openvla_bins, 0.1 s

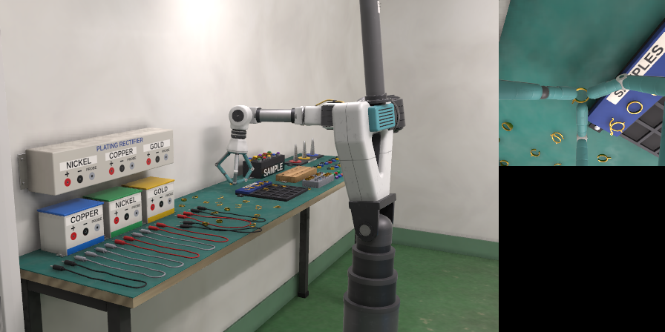R -63 92 2273, -10 99 14, 89 15 -44, 15, tips 0 -14 166, 13 7 167, -12 7 167. Base. Camera 542, 0 -98 -19

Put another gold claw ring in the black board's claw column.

149 128 126 128 130 129 0 128 128 128 128 128 128 128 128 128 128 128 128
